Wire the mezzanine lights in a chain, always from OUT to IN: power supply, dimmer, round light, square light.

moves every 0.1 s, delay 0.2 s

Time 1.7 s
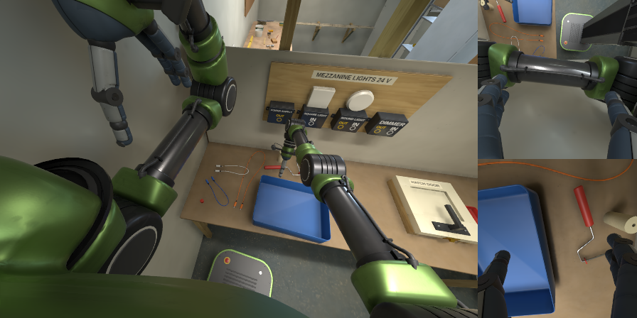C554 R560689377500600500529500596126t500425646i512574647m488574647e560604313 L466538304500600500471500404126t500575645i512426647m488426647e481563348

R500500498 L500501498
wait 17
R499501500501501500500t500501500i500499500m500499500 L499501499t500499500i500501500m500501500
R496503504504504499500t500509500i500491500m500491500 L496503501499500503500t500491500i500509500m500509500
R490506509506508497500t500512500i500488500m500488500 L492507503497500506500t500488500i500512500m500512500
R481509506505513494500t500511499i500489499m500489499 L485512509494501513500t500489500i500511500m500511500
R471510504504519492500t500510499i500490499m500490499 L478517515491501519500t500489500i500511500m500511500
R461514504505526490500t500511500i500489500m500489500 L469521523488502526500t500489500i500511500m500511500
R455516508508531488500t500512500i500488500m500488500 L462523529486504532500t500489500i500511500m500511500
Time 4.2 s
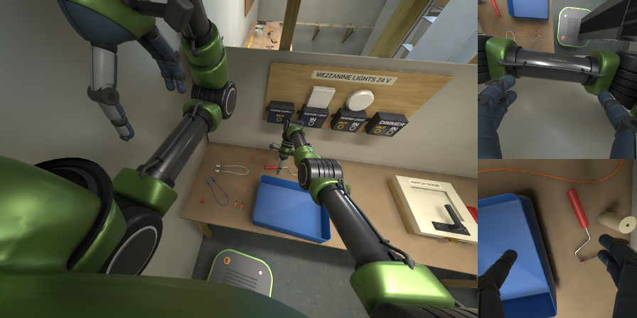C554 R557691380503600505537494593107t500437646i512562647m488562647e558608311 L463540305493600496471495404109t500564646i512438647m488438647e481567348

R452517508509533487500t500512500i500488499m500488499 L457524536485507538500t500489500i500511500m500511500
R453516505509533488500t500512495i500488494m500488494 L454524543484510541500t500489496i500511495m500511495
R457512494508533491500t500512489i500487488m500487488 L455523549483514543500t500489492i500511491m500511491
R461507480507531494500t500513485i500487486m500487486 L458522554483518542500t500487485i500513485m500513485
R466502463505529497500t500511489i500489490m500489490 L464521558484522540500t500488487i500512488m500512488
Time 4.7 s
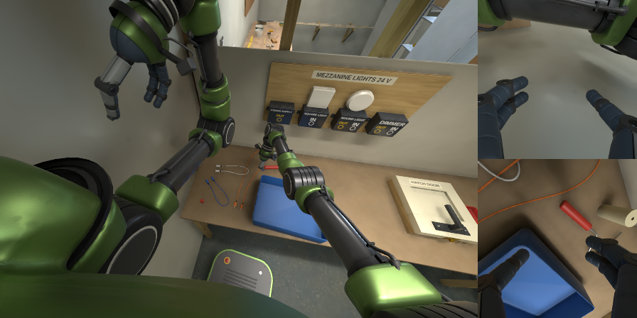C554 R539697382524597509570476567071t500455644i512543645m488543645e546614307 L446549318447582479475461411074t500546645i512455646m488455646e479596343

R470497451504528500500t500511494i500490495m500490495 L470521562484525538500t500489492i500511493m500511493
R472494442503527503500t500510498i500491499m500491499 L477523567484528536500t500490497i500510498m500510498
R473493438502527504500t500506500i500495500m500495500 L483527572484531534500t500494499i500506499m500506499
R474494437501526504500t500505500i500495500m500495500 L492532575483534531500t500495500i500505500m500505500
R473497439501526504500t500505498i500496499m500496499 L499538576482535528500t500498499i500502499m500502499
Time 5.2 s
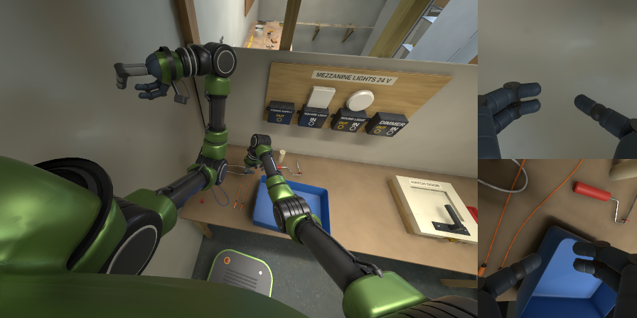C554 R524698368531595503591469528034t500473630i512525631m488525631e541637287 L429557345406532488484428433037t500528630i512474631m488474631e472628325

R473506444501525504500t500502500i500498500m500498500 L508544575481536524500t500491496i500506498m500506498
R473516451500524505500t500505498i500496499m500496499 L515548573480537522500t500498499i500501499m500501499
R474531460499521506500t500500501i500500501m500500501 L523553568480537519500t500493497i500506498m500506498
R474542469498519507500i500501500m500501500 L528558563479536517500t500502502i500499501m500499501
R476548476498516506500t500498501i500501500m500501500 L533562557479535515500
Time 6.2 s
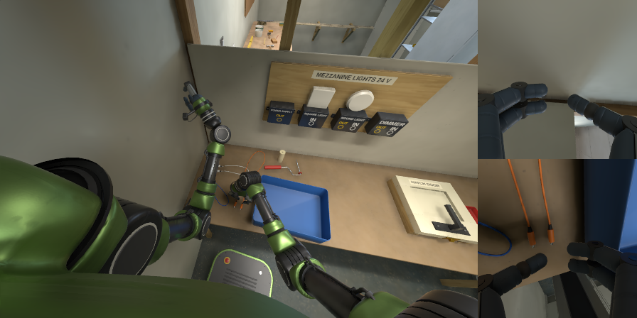C554 R501716332514598487593483469023t500479630i512520630m488520630e543654254 L444599405437495578503400496024t500521629i512480630m488480630e457655287

L547575515476530512500
R500501499 L547577508476530513500
L546578501475529514500
L544579494474529514500
L541579487474529515500
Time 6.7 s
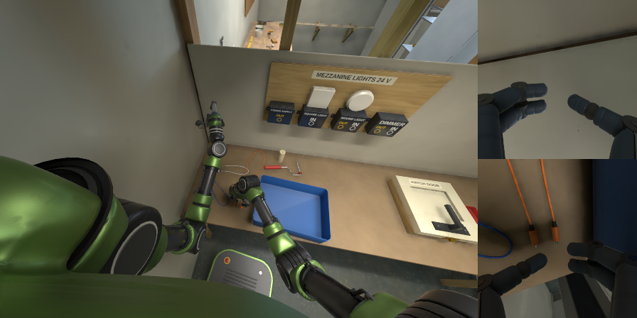C554 R500720331512598487592484465023t500479630i512520630m488520630e544655253 L465631415476519595525406525024t500521629i512480631m488480631e453657276

L538579480474529516500
L534578473474529517500
L529578466473529517500
L522576459473529518500
L515573454472530519500
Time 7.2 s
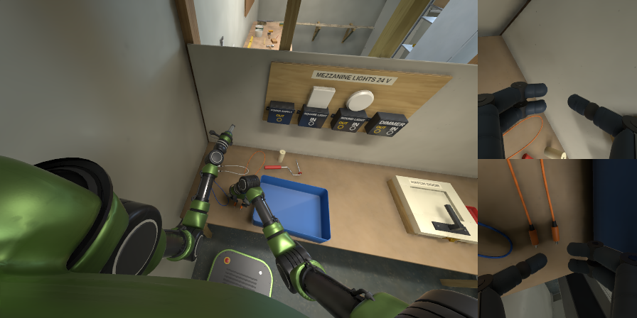C554 R500720331512598487592484465023t500479630i512520630m488520630e544655253 L483666410507553585559429539024t500521629i512480631m488480631e451658272

L507568449472530520500
L499563445472531521500
L490556442471531521500
L483548441471531521500
L476537443472529519500
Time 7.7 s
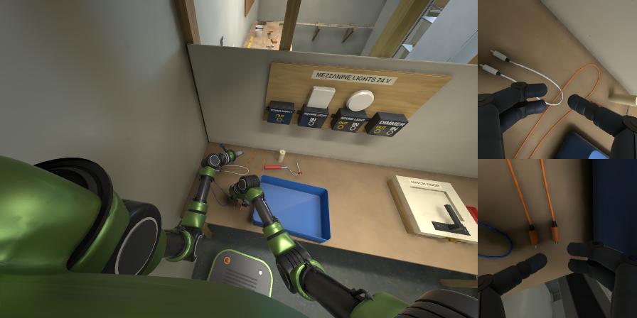C554 R500720331512598487593484465023t500479630i512520630m488520630e543655253 L490699389517585550590466527024t500521629i512480631m488480631e451658271

L472528448474526517500
L472517456478522515500
L474510465481518512500
L480505475486513509500
L486502483490509506500
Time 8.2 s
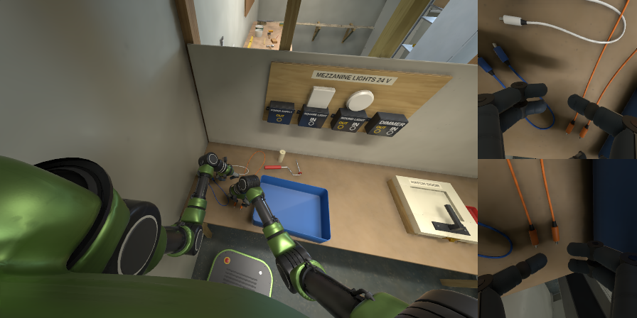C554 R500720331512598487592484465023t500479630i512520630m488520630e544655253 L480715364503600508600497494024t500521629i512480631m488480631e451657276

L492501491
hold
L499500498499501501500
hold
hold
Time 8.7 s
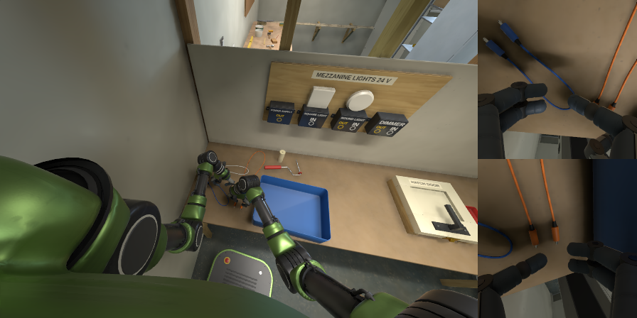C554 R500720331512598487593484465023t500479630i512520630m488520630e544655253 L473716357495600494598504480024t500521629i512480631m488480631e451657278

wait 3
R500501498 L501501499
hold
hold
L500501499
hold
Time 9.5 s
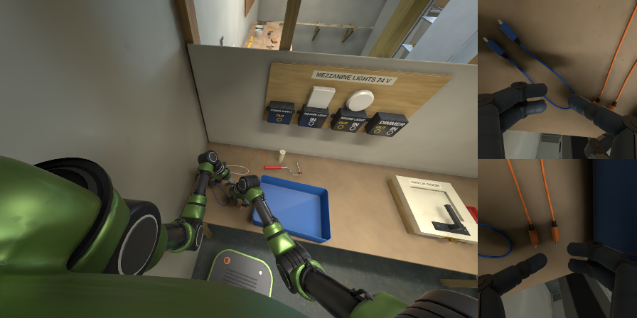C554 R500720331512598487593484465023t500479630i512520630m488520630e544655253 L474716357494600493598504480024t500521629i512480631m488480631e451657278

hold
R502506501501500503500
R504513502502500505500
R507523503503499509500
R508530504504499511500
R507533503504499510500
R505530502503499507500
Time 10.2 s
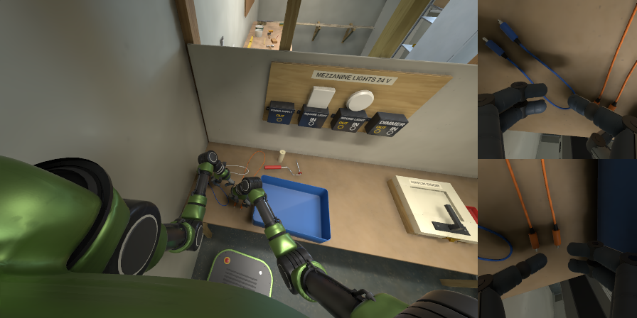C554 R501723332507599488593490466023t500479630i512520630m488520630e545655252 L474716357494600493598504480024t500521629i512480631m488480631e451657278

R503524501
R501518500
R500512500
R500508499
hold
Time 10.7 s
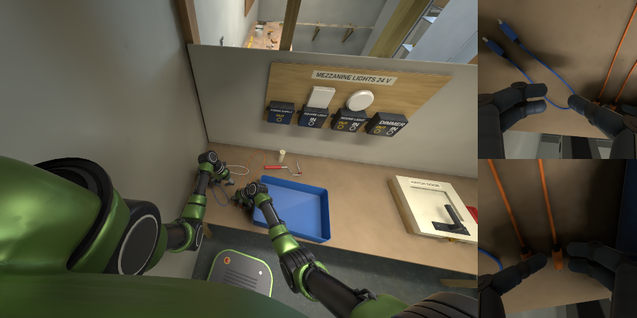C554 R502735333497600492594500467023t500479630i512520630m488520630e546655253 L474716357494600493598504480024t500521629i512480631m488480631e451657278

hold
R501503499
Rt500499501
hold
Rt500503501i500496500m500496500
Rt500504501m500495500
Ri500495500m500495500
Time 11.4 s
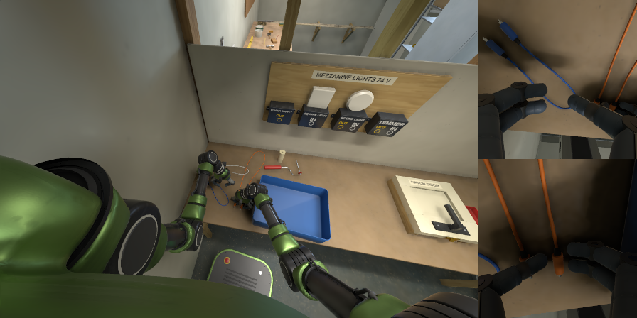C554 R502737333497600492594501467023t500480629i512520630m488520630e546655254 L474716357494600493598504480024t500521629i512480631m488480631e451657279

Rt500504500i500495500m500495500
Rt500504500i500495500m500495500
Rt500504501i500495500m500495500
Rt500504501i500495500m500495500
Rt500498501i500495500m500501500
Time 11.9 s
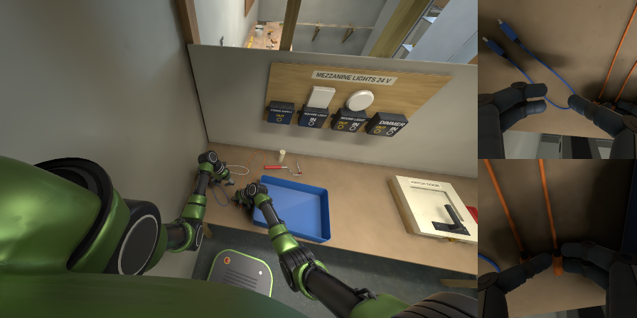C554 R502737333497600492594501467009t500486628i512512630m488512631e546655254 L474716357494600493598504480024t500521629i512480631m488480631e451657278

Rt500503498i500498499m500497498
Rt500511494i500492496m500491495
Rt500517489i500488492m500486492
R500503498t500517488i500487492m500485492
R500502498
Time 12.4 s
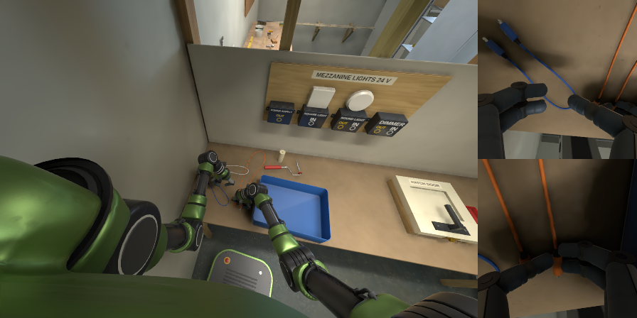C554 R502737333497600492594500467005t500488628i512509630m488511630e546655254 L474716357494600493598504480024t500521629i512480631m488480631e451657278

R500499498t500515490
R500495498
R499486498
R496476498500500501500
R492465496500499502500
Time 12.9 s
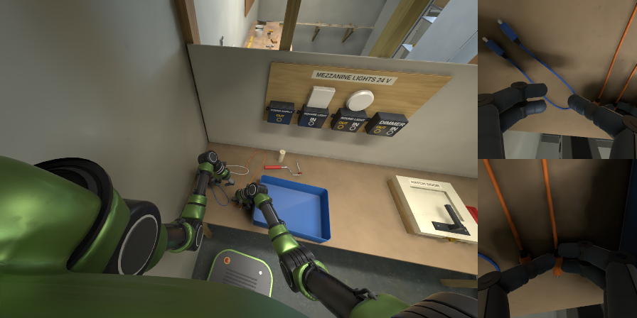C554 R502736333497600492594500467003t500489627i512509630m488510631e546655253 L474716357494600493598504480024t500521629i512480631m488480631e451657278

R490457496500498504500
R494453500500497506500
R502455506500497507500
R517460515501496508500
R531466524502495509500 L501501499
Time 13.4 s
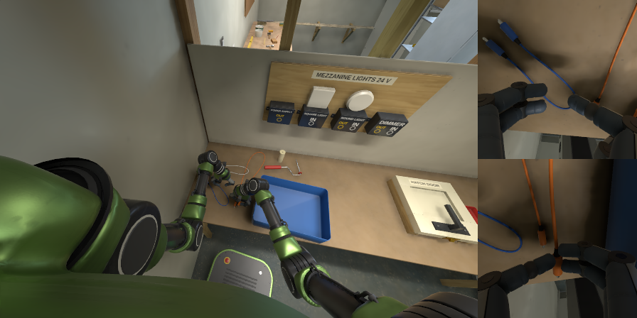C554 R500719333492599492595505469003t500489627i512509630m488510631e547656250 L474716357494600493598504480024t500521629i512480631m488480631e451657278

R543471531503494509500 L503505499498498500500
R549475535503494509500 L507510499496496501500
R547478533503494508500 L514519497491492502500
R542481529503495507500 L521526494487488503500
R532486522502496505500 L528531487483486504500
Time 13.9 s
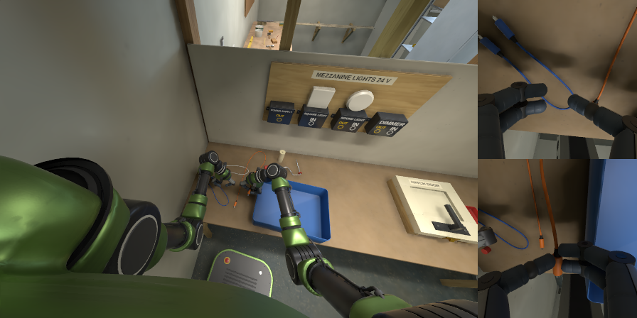C554 R512706343481598494595518476003t500489627i512509630m488510631e551654256 L474718357494599491598504481024t500521629i512480631m488480631e451657279

R522491515502497504500 L533530480483487504500
R511495507 L534521473489494502500
L531508468497502499500
R501500499 L523492465506512496500
L514478464513519493500
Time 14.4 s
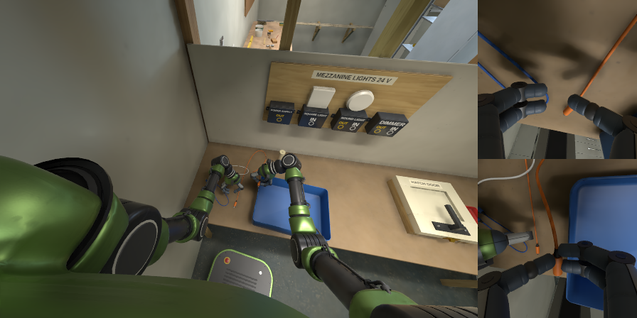C554 R525699352473596496595526482003t500489627i512509630m488510631e555651265 L488729349492594468600507496024t500521629i512480631m488480631e455655286

L507471469515521492500
L502470474514520492500
L500476482510515494500
L500484488507510496500
L500492494
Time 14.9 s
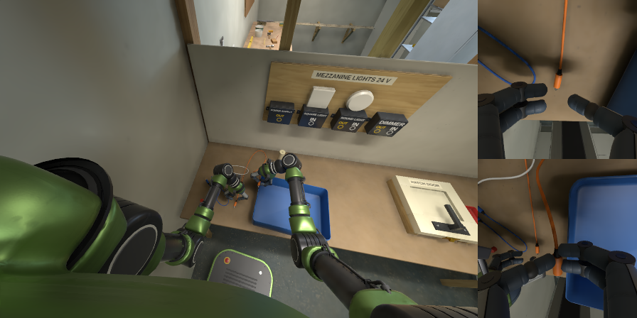C554 R526699353473596496595526482003t500489627i512509630m488510631e555651266 L493720336495599487596501471024t500521629i512480631m488480631e452658269

hold
hold
hold
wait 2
L499507500
L499516501
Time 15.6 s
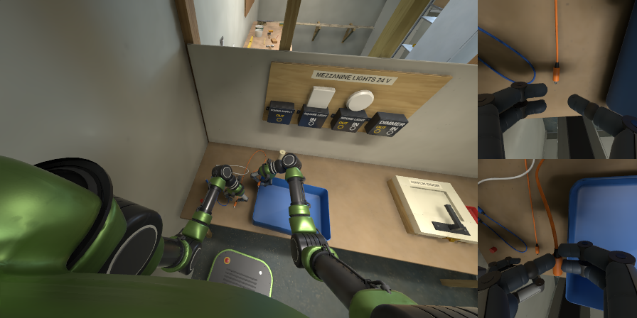C554 R526700353473596496595526482003t500489627i512509630m488510631e555651265 L493717334497600492594500465024t500521629i512480631m488480631e450659264

L499529502500499500500
L500538503
L500539502
L500535502501499500500
L499527500
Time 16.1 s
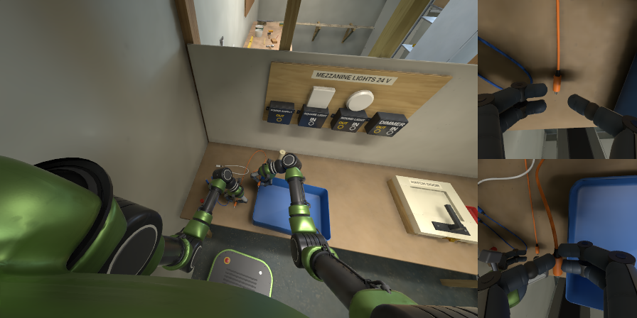C554 R526700353473596496595526482003t500489627i512509630m488510631e555651265 L493727335497600491594500466024t500521629i512480631m488480631e451659265

L499520499
L500513499
L500508500
hold
L500503499
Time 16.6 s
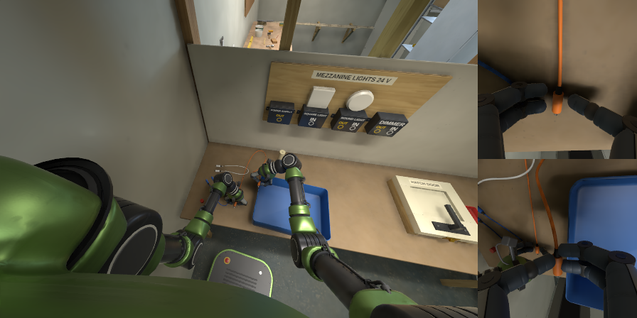C554 R526699353473596496595526482003t500489627i512509630m488510631e555651265 L493737336497600492594500467024t500521629i512480631m488480631e451659267

hold
Lt500501501
hold
Lt500497501i500504500m500504500
Lt500496501i500505500m500505500
Lm500505500
Lt500496501i500505500m500505500
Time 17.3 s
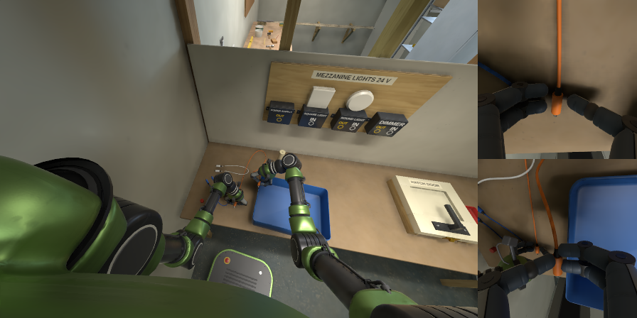C554 R526700353473596496595526482003t500489627i512509630m488510631e555651266 L493737336497600492594500467021t500519629i512482630m488482631e451659267

Lt500496501i500505500m500505500
Lt500496501i500505500m500505500
Lt500496501i500505500m500505500
Lt500501501i500505501m500500499
Lt500497499i500502499m500503498
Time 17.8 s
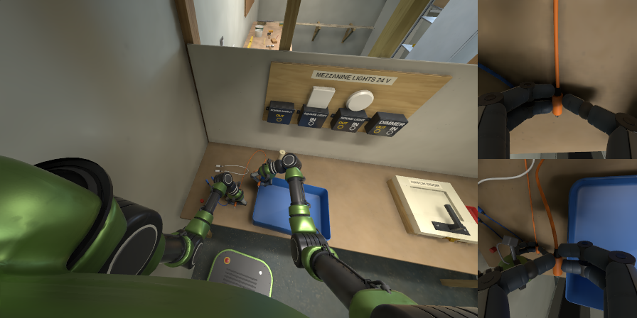C554 R526699353473596496595526482003t500489627i512509630m488510631e555651266 L493737336497600492594500467008t500514629i512489630m488488631e451659267

Lt500490494i500506495m500508495
Lt500484488i500510492m500513492
Lt500483488i500513492m500514492
R500499499
R500494499501499499500 L499498499t500486491i500512493
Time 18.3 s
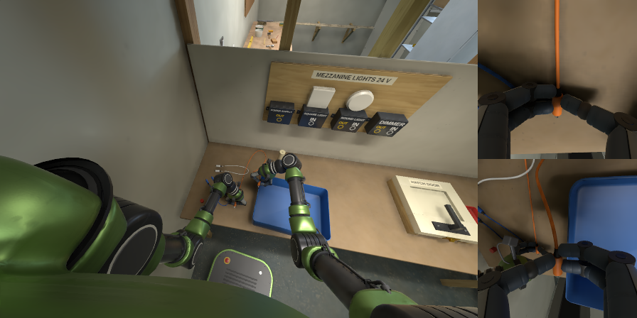C554 R526700353473596496595526482003t500489627i512509630m488510631e555651265 L493737336497600492594500467004t500511627i512491629m488489630e451659267

R501487498502499499500 L499494499
R502475498505498498500 L500485499t500486491
R504462498508497497500 L500475499501501499500
R505449498511495495500 L501462499502502499500
R506440497512494495500 L500452499503503498500
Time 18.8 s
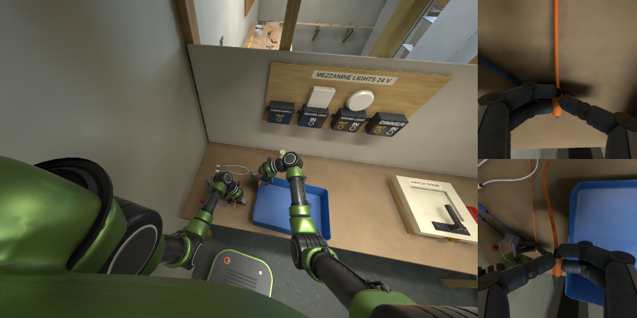C554 R526694352474597499596525485003t500489627i512509630m488510631e555651264 L493734336497600492594500467004t500511626i512490629m488489630e451659266

R506435496513494494500 L501442500505504498500
R507434496513494494500 L501436500506505498500
R507434497513494494500 L501433500506506498500
R507434497513494495500 L501432500506506497500
R507434497513494495500 L501432500506506497500
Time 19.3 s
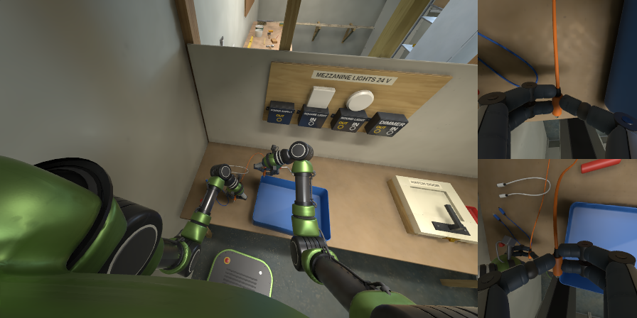C554 R529667352482597516598519497003t500489627i512509630m488510631e555652263 L493710336500600499592500462004t500511626i512490629m488489630e450659262

R507434497513494495500 L502432501507506497500
R505431501515496496500 L507430507509503495500
R503428504517497497500 L513428513511500492500
R500425507518498499500 L518424517512498488500
R499424508519498501500 L520422516513498486500
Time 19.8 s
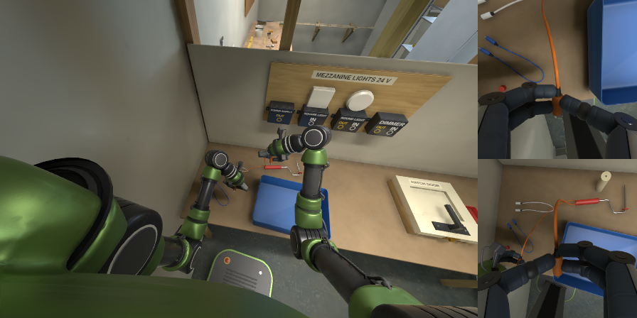C554 R532637352487593535599511508003t500489627i512509630m488510631e556648271 L495680338506599511589499455004t500511626i512490629m488489630e450659264

R501426507521497501500 L521419514512499485500
R505432504522497499500 L522417510511499484500
R515445501525496495500 L523415505509501484500
R525460498528495490500 L523414499507503484500
R537477494530495484500 L522414493505506484500
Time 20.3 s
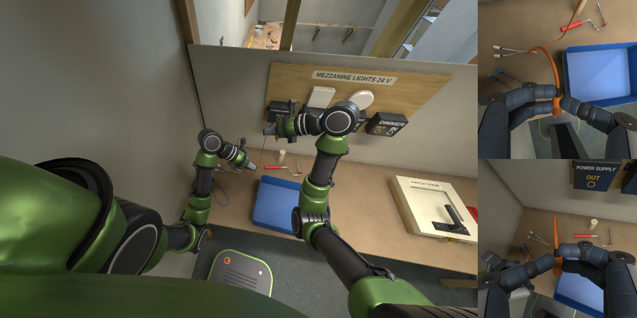C554 R533605356485578561599507515003t500489627i512509630m488510631e557640284 L504644345526592528589488456004t500511626i512490629m488489630e455657278

R546491491531495479500 L520415487503508485500
R551499489530494474500 L516419482502510486500
R552504488528494471500 L512424479502512489500
R552507487525494468500 L507437483506513491500
R550509486522493466500 L502451490512513493500
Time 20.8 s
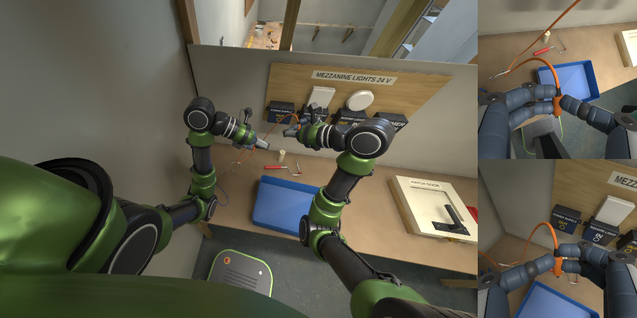C554 R551596355496546589594471519003t500489627i512509630m488510631e563644277 L514607342549582530580472446004t500511626i512490629m488489630e462648302

R549511486519492465500 L499470502521513493500
R547512486516491464500 L497484511528512493500
R545514487514490464500 L496496519534511494500
R544514488511489463500 L495502524537510495500
R543513489509488464500 L495505525539510496500
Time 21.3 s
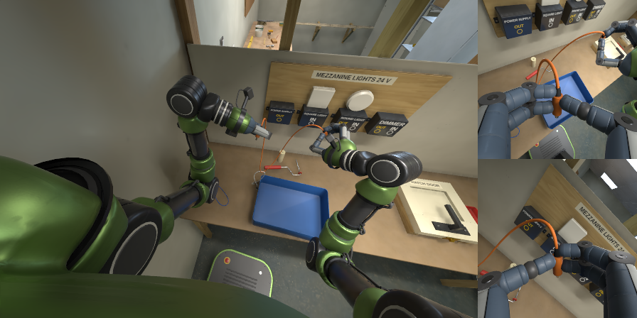C554 R573599350500517599565425513003t500489627i512509630m488510631e568652260 L515589341563567539565482426004t500511626i512490629m488489630e464639315

R542511489508487464500 L496507525540510497500
R542508491507488464500 L497509523540510499500
R543505493507488464500 L498511522540510501500
R543502494506488464500 L500514519540511503500
R543500495504488464500 L502516517539513505500
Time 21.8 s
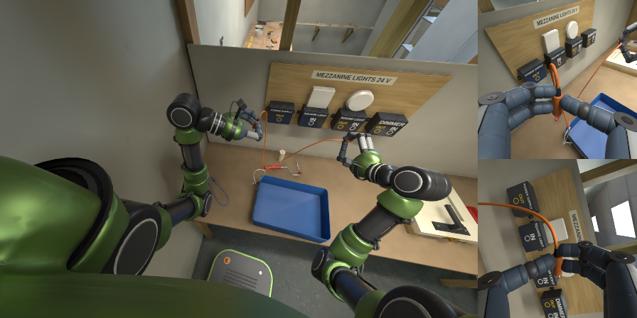C554 R592604346487506599514401508003t500489627i512509630m488510631e572654252 L513591353574534559552526419004t500511626i512490629m488489630e458647305

R543499495502488464500 L504517514538514507500
R543499495499488464500 L506518511537516508500
R543499495497488464500 L508519509536517509500
R542499495495488464500 L510519508535519509500
R541499495493488465500 L512518507534520509500
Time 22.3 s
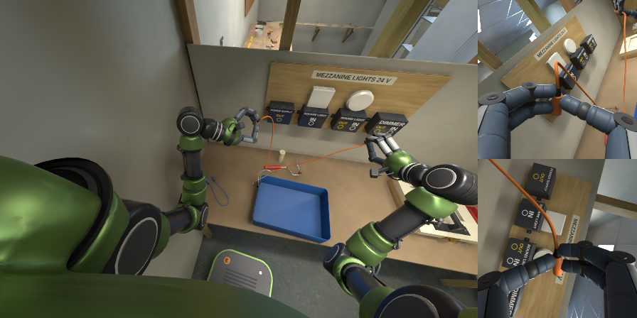C554 R611604344473513595460408501003t500489627i512509630m488510631e581651255 L515597360584507554533572439004t500511626i512490629m488489630e455652295

R541499495491488466500 L513516507533520509500
R537498496490489469500 L513511510534519508500
R532498496490491473500 L514505513534518507500
R523499497492493480500 L513502513531516506500
R515500497494496486500 L511500511527513505500
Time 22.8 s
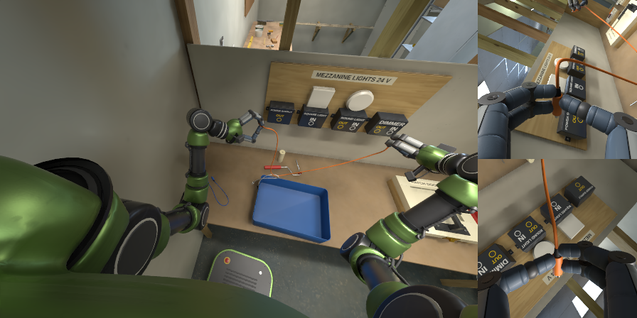C554 R629604342469539587421439498003t500489627i512509630m488510631e594643261 L521604364596498528509597478004t500511626i512490629m488489630e455652295

R508500498496498492500 L507500507518508503500
hold
hold
hold
L499501499500500500500
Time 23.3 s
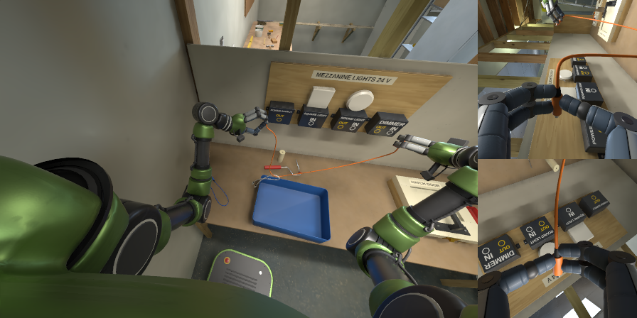C554 R635604342472550582412453498003t500489627i512509630m488510631e598639264 L525604368599497512502600507004t500511626i512490629m488489630e457649300

L499501499
hold
hold
L498500498
R498500498
L498500498
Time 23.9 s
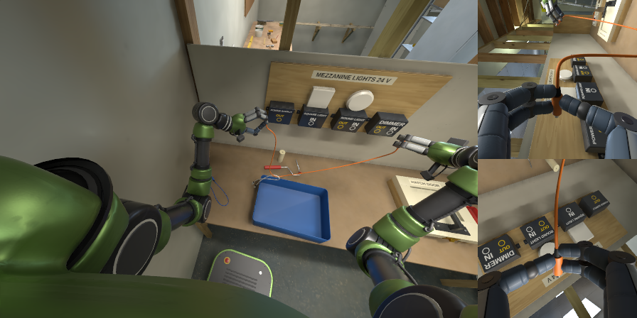C554 R635604342472550582412453498003t500489627i512509630m488510631e598639264 L525604368599497512502600507004t500511626i512490629m488489630e457649300

hold
R499500499
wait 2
L501500501503502501500
L502500502506503501500
L502500502506503501500
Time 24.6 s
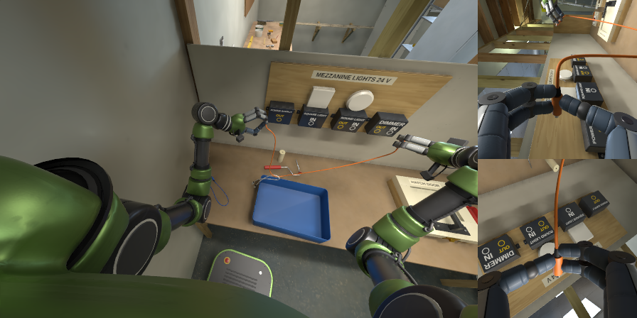C554 R634604342472550582412453498003t500489627i512509630m488510631e598639264 L525604368599497512502600507004t500511626i512490629m488489630e457649300

hold
hold
hold
hold
B506494503
B516485509
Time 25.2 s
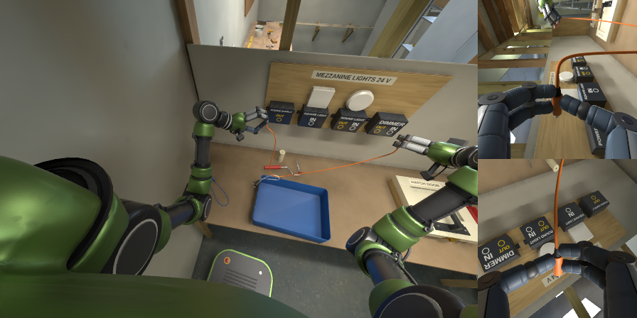C554 R634604342472550582412453498003t500489627i512509630m488510631e598639264 L525603369600498509501599513004t500511626i512490629m488489630e457649302

B527475515
B536467519
B541462522
B542461523
B539463522
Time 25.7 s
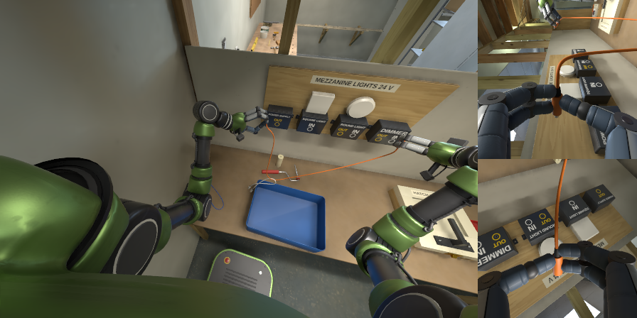C554 R635603342472550582412453498003t500489627i512509630m488510631e596640262 L525603369600498509501599513004t500511626i512490629m488489630e456649301

L496499497500500500500 B534469518
B525477514
B514487508
hold
L495499496
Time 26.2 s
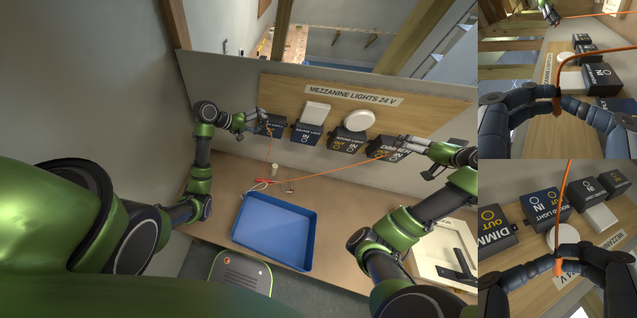C554 R634604341471550582412453498003t500489627i512509630m488510631e596639263 L525604368600498509500599512004t500511626i512490629m488489630e455648300

hold
hold
hold
hold
hold
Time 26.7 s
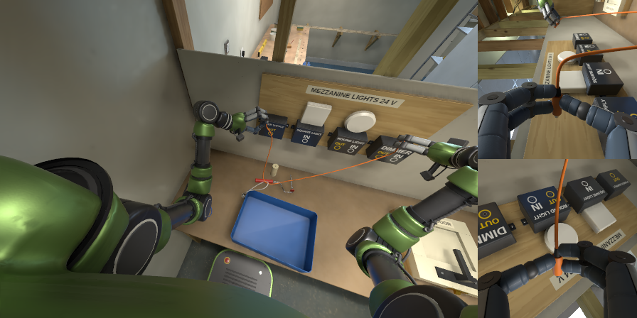C554 R635603342472550582412453498003t500489627i512509630m488510631e599639265 L525603369600498509501599512004t500511626i512490629m488489630e458649302

hold
hold
hold
hold
R503505499498500500500 L501507501500501501500
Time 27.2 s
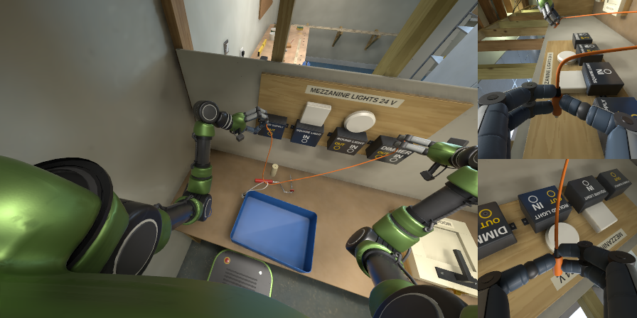C554 R634603342472550582412453498003t500489627i512509630m488510631e598639265 L525603368600498509501599512004t500511626i512490629m488489630e457649302

R506511498495499500500 L502514502500503503500
R513521497489498499500 L503527504500505506500
R520531497484498499500 L506538507500507509500
R527541497479497499500 L508551510500509512500
R531548496475497499500 L510560513500511514500
